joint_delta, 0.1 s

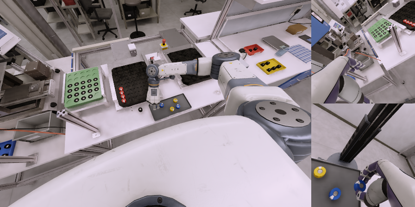R joints 64 40 -91 93 -75 83 73, 398 -153 935, 0 0 -100, -91 41 0, 22, tips 15 28 124, 24 65 125, 6 66 125, -10 41 57, -21 40 52. L joints 136 15 72 132 73 95 31, 163 496 1257, 0 0 -100, -100 0 0, 96, tips 15 12 123, 21 -106 124, 4 -106 125, -13 -107 122, -28 -104 102. Torso joints 844. Base. Head -23 62. Camera 109 -25 1537, 44 -19 -88, -39 -92 0

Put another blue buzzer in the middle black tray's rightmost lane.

R507512525429544445572485t502519494i499490497m500490497r499500500l500501499 L500501500500500500499500 B500500500 E501500
